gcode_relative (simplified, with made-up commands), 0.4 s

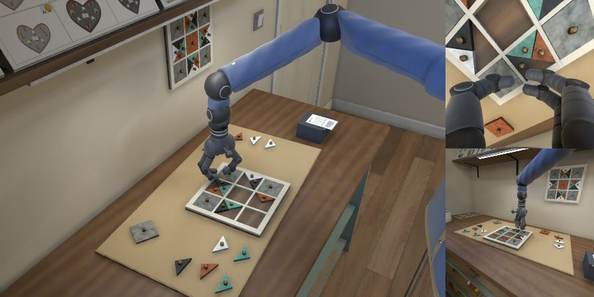R 799 -342 53, -1 -1 -100, 78 62 -1, 16, tips 0 -21 159, 15 19 161, -15 16 159. Base. Camera 444 765 1004, 24 -77 -58, -96 -29 -1

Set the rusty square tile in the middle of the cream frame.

G91 G1 X31.3 Y-70.9 Z0.9 A0.0 B0.0 C0.0 S19.7
